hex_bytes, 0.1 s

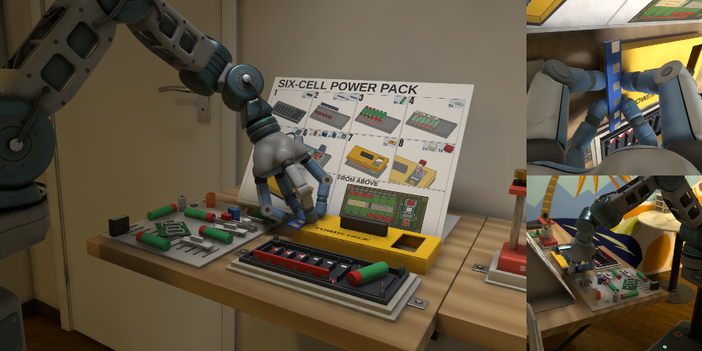R 84 263 768, 46 83 -30, 12 -39 -91, 29, tips 0 -24 155, 23 0 154, 0 23 154, -21 0 153. Base. Camera 1095, 0 24 97, 100 -2 0

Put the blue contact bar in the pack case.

800800800800800800DB180080080080C8008088008128087F680080C800800800
